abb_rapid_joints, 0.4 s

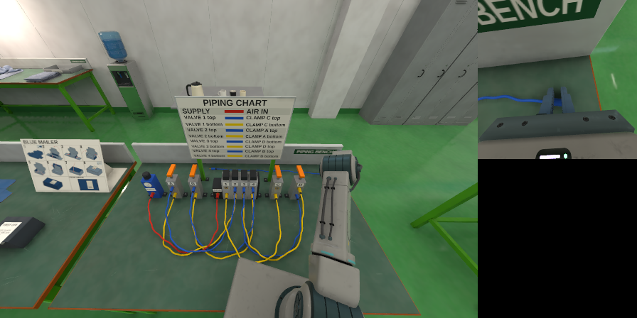R joints 3 72 -30 62 -104 -40 102, 802 -173 19, 52 13 -84, 24 -97 -1, 13. Torso joints 597. Base. Camera 2 173 764, 70 20 -68, 27 -96 0
MoveAbsJ [3.4,71.8,-30.1,62.0,-104.1,-40.0,102.0], vmax, fine, tool0;
g_MoveTo 13.5;
Set_torso [597.1];
Set_base [0.0,0.0,0.0];

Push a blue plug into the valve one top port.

MoveAbsJ [3.3,66.9,-28.8,67.6,-103.5,-37.9,100.0], vmax, fine, tool0;
Set_base [-0.1,0.0,0.0];
